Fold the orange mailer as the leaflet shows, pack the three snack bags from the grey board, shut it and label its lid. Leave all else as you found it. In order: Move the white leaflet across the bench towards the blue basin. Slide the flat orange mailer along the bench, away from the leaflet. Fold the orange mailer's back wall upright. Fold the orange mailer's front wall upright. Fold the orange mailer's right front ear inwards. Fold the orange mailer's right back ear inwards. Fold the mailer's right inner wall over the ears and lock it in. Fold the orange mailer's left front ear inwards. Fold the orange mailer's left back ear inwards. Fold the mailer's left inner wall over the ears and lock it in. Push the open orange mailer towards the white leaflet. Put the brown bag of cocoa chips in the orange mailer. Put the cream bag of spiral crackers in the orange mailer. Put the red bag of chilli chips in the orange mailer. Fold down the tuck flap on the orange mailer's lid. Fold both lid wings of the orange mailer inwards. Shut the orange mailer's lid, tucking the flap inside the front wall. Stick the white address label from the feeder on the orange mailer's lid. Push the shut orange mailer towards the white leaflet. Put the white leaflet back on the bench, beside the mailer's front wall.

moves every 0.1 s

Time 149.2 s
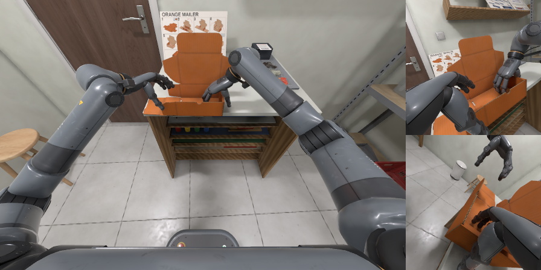C550 R518603383508600506401507510089t516493624i528599625m506598624r483600621e580574306 L465579367553583515478531407087t516505624i528401624m506402624r483401621e392592271 E500550

Ri500503500 L498503502500500498500
R500517500m500505501
hold
Rm500505501
hold
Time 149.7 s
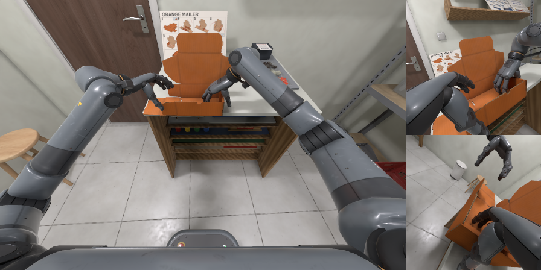C550 R519603383508600506401507510090t516493624i528599625m506599624r483600621e580574306 L464579367555582515479531407087t516505624i528401624m506402624r483401621e392593270 E500550

L499503505
Ri500503499 L499504506
hold
Rm500506501 L499503503
hold
Ri500503499
L499505504t500497500i500505500m500504500r500503500
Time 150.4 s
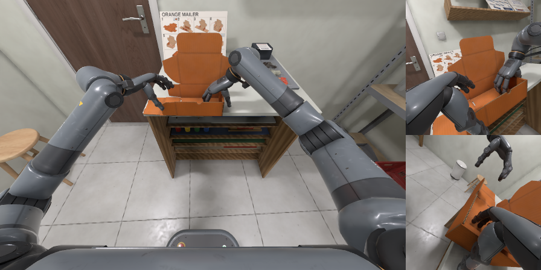C550 R519603383508599506401507511090t516493624i528599625m506599624r483600621e580574306 L464580367555582515479531407087t516505624i528401624m506402624r483401621e392593270 E500550

Rm500507501 L498518507499500497500t500491500i499510500m500510500r501508500
Ri500504499 L496530510498500495500t500488500i499513500m500512500r501511500
L495533512498499495500t500489500i499512500m500512500r501511500
L495528515499499495500t500496500i499506500m500505500r500505500
Ri500499500m500508501 L495518520t500496500i500503500m500504500r500505500
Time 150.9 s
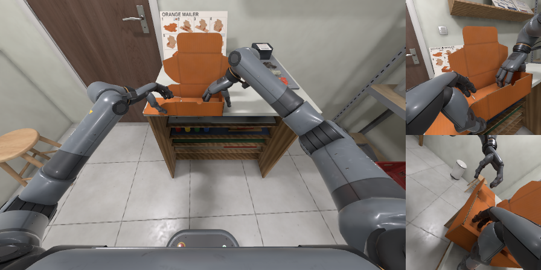C550 R519603383508599506401508511091t516493624i529603624m506598624r483600621e580574305 L463591372560578514482531407059t517492624i527417624m506416624r484414621e394597267 E500550

Ri500498501m500509501 L496509525t500497500r500504500
Rt501500500i500497501 L501504528t500497500
Rm500510500 L506502527i500502500r501506500
L511502525t500493500i500505500m500502500
Rm500511500 L516502521t501487499i499508500m500503500r500504500
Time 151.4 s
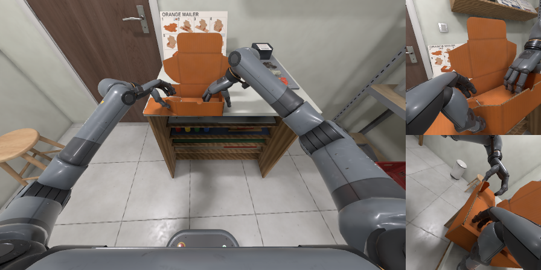C550 R519603383508599507401508511091t517493624i529602624m506598624r483600621e580574305 L465593384561578514482531407055t517491624i527420625m506418624r485422621e400596277 E500550

Ri500497500 L521503516499499501500t501491500i500504500m500502500
R500517500 L524503511497499503500t500501500i500496500m500499500r500496500
Ri500496501m500512501 L524503506495498505500t500505500
L522504502492497507500t500505500
Rt500501500i500495501 L518506499489497508500t501504500
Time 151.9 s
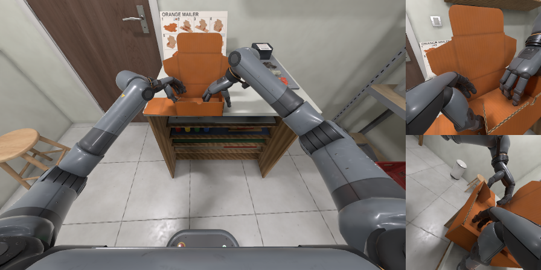C550 R519603383508599506401508511091t517493624i529601624m506599624r483600621e580574305 L477594387555583509482522404052t516488624i527419625m506419624r484419621e406594286 E500550

Rm500513500 L513506497488497508500
Ri500496501m500513500 L509505496487496507500
Rt500499500 L508505496487496507500
Rm500514500 L507506495486495507500t502501500
L504505496488495505500t502500500
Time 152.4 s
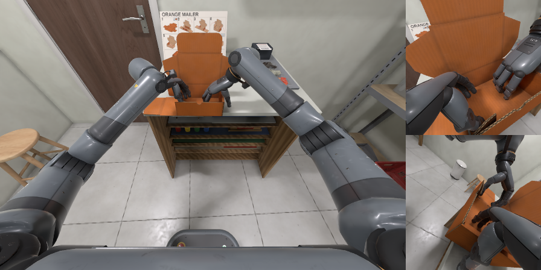C550 R519603383508599506401508511090t517493624i528600625m506599624r483600621e580574305 L482596383543590492487497401054t516489624i527419625m506419624r484419621e411588294 E500550

Rm500514500 L499502501498499500500
L494500506509503495500
Rm500514500 L490499509513504493500
Rm500514500 L490499510513504492500
L490499510513504492500
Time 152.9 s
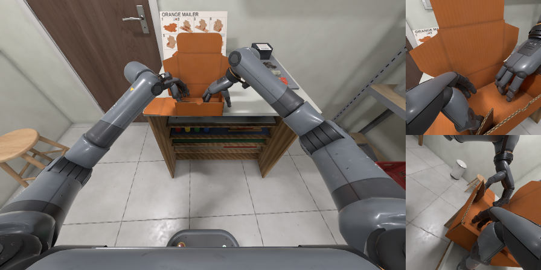C550 R519603383508599507401508511090t517493624i528600625m506599625r483600621e580574305 L480595385548588499485507401053t518488624i527419625m506419624r484419621e409591290 E500550

Rm500515499 L489500509513504493500
Ri500497501 L482501508511503493500t499500500
L476501506508503493500
L473501502503505497500
L475501499500506501500
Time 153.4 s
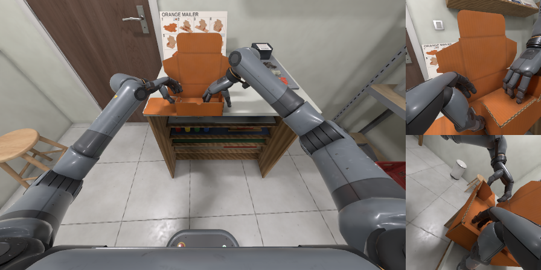C550 R519603383508599506401507511090t517493624i528600625m506600625r483600621e580574305 L470593387559580512479529407053t517489624i527419625m506419624r484419621e403594282 E500550

Rm500515499 L485502499499504501500
hold
L499503503
hold
hold
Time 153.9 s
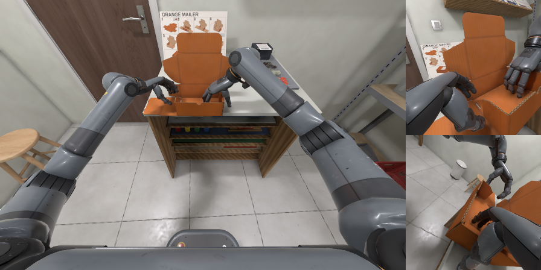C550 R519603383508599506401507511090t517493624i528600625m506600625r483600621e580574305 L466593386558581509476528407053t517489624i527419625m506419624r484419621e401593282 E500550

L484505506498505504500t500503500i500496500m500496500r500496500
L468507510497511507500t500509500i501491500m500491500r499491500
Rm500515499 L460507511498513508500t500514500i501486500m500486500r499486500
L461507511498512508500t500515500i501488500m500485500r499486500
L463506513498512508500i501491500m500490500r499490500
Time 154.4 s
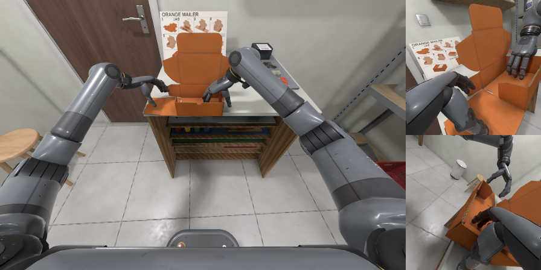C550 R519603383508599506401508511091t517493624i528600625m506600625r483600621e580574305 L450595390548588497455521413085t517505624i528404625m506402625r483403622e399585286 E500550

L469506517498512509500
L478507525499511509500i500498500
L487507532499510510500i500499500
L499507531499508509500
Ri500497500m500516499 L510506524500506507500
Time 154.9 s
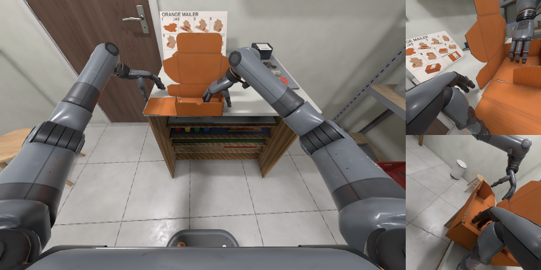C550 R519603383508599506401507511091t517493624i528600625m506600625r483600621e580574305 L443598402533594488437512423090t517507624i528400625m506400625r483400622e411570303 E500550

L518506510501505505500
L521506497502504502500
L515505485503504500500
Ri500498501 L508503479504506499500
L508503478506506500500
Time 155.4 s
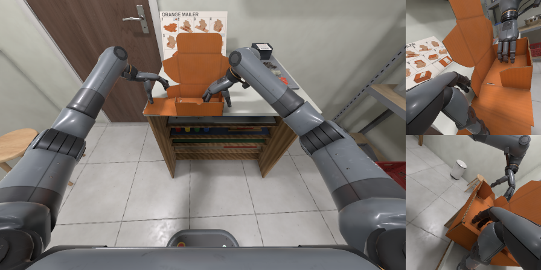C550 R519603383508599506401508511090t517493624i528599625m506600625r483600621e580574305 L451598395529595491430515431090t517507624i528400625m506400625r483400622e410575300 E500550

L512502479507505501500
L518502481508504502500
L521502485508503502500e487511484
L524502489508502502500
Ri500499500 L526503493508503502500
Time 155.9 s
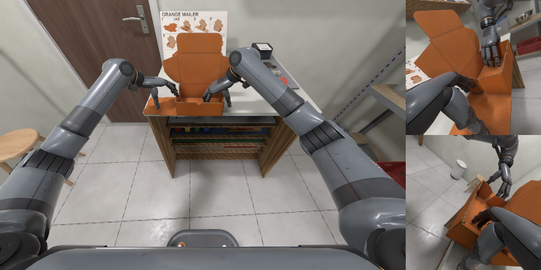C550 R519602383508599506401507511090t517493624i528599625m506600625r483600621e580574306 L462598386525597506426523437090t517507624i528401625m506400625r483400622e402582291 E500550

L527503498508505503500
L527503502507506503500
L527503506506507501500
L521504508504507500500
L499504505499501499500r500498499
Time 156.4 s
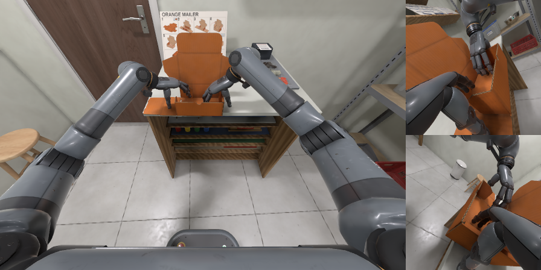C550 R519602383508599506401508511091t517493624i528600625m506601625r483600621e580574306 L474598386523596514419527448090t517507624i528400625m506400625r483401622e406585293 E500550

L474502501493494498500r500497499
L460502502490491497500r500498499
L460502505490493496500
L462501503494494497500
L464499497499492499500r500501500
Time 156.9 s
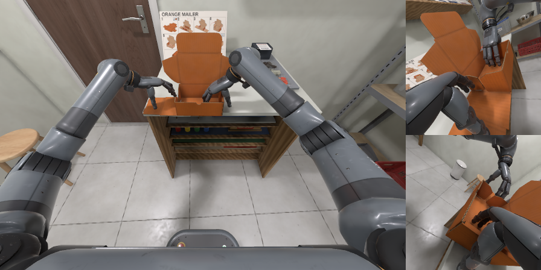C550 R519602383508599506401507511091t517493624i528600625m506601625r483600621e580574305 L455597386527596505428523435090t517507624i528400625m506400625r483399621e400583289 E500550

L469499486503488500500
Rm500515498 L474501478506485500500
Ri500499500 L478501474506483501500
L480501473506482501500
Rm500512499 L480501473506482501500
